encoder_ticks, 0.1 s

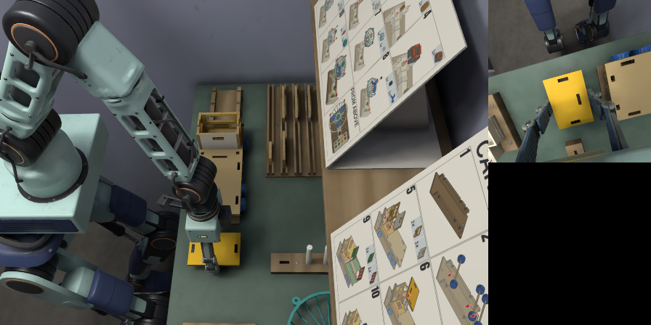R joints 18 29 2 133 -3 18 -13, 363 -100 28, 0 0 -100, 1 100 0, 76. Torso joints 344. Base. Camera 515 -562 1024, -8 57 -82, 100 3 -7
2256,2380,2069,3560,2010,2249,1900,76,344,0,0,2048

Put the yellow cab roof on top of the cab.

2261,2319,2083,3563,2021,2312,1898,67,344,0,0,2048
